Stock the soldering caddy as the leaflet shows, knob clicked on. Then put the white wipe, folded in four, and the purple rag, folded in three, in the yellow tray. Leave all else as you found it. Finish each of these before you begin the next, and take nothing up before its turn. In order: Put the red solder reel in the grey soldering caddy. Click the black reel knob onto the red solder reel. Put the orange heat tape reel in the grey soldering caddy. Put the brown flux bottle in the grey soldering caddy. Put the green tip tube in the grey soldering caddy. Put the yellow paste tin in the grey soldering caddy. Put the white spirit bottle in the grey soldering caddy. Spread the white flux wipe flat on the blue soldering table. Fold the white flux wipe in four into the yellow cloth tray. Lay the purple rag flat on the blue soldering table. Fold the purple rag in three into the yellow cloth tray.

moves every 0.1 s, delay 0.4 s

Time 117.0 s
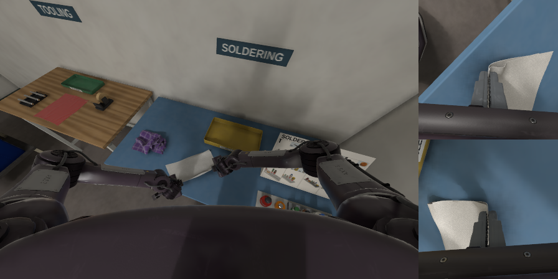C557 R510703331485591537536540416002e579590292 L450703305484592537464460584002e398586284 E500557

hold
hold
L500499498
R501499498500500500528 L500499498500500501528
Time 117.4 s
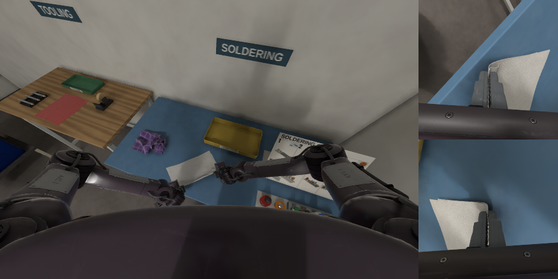C557 R511704328482588544534548419002e583591290 L451704302481588543465453581002e401589285 E500557

hold
hold
hold
hold
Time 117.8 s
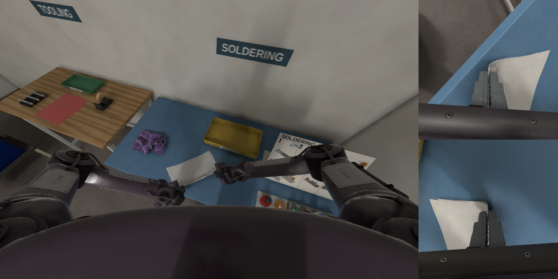C557 R511704327482588544534548419002e583591290 L451704301481588543465453581002e402589285 E500557

hold
R501495497498500499500 L502495496498500499500
R503483491493500497500 L505483490493500496500
R505473486489501495516e509487505 L506473488489501495516
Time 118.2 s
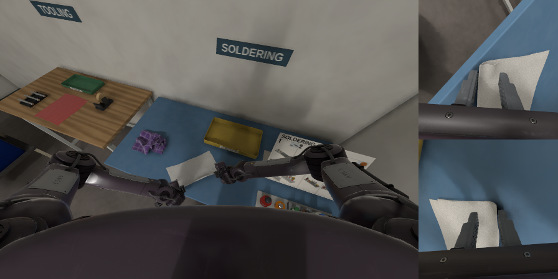C557 R511704327482588544534547419030e583591290 L451704302481588543465453581030e402589284 E500557

R503471484488505495500e504491505 L508471492488505495500e481487492
R499476487489510496500 L509477501489510495500e489487500
R494487491492514498500 L508487512493515497500e496488506
R490495495494517499500 L507495518496517498500e501489510
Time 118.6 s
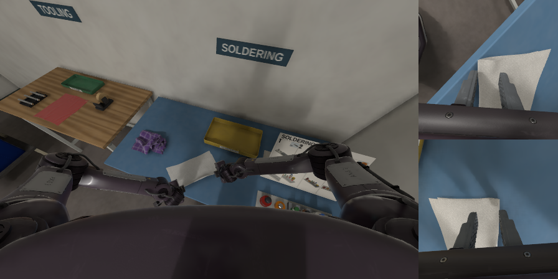C557 R512699325484591538535541416030e585589290 L453699299484592536464460584030e398588282 E500557

R488498496496519500500 L508498520497518499500
R488498496497519500500 L508499519496518499500
R488498496497518501500 L507498519496518499500
R489498496497518501500 L507497519497518499500
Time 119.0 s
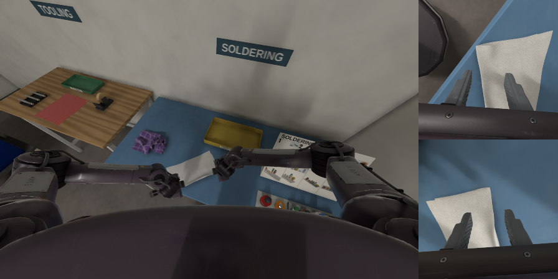C557 R511691321493596526522527406046e585588291 L456691301495597525478474594046e392583281 E500557

R489498496496518501500 L508498519497519499500
R488498496496518502500 L507498519497518500500
R488498496497518502500 L507498520497518500500
R488498496498518502500 L507498520496518500500e515492516
